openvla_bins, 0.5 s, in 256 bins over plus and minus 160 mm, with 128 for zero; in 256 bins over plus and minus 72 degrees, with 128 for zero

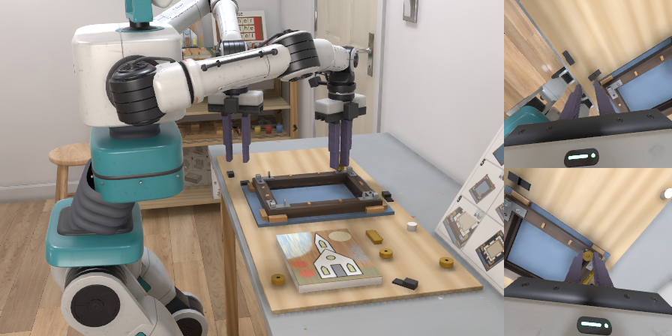R 220 -14 1526, 2 94 33, 82 -21 54, 23. L -36 -29 1527, 3 94 33, 96 6 -26, 32. Base. Camera 1350, -3 -94 -33

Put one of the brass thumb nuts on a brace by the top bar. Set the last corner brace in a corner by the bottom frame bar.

128 128 128 129 159 139 76 128 128 128 128 128 128 63 128 128 128
